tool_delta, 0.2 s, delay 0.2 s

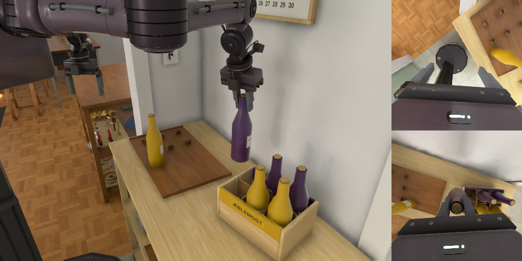R 135 329 780, 17 97 20, 76 0 -65, 28. L -423 356 1016, 0 100 0, 98 0 -21, 110. Base. Camera 660, -1 47 88, 100 3 0

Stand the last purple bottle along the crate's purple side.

R479562491496500514472 L500500500500500500500 B500500500
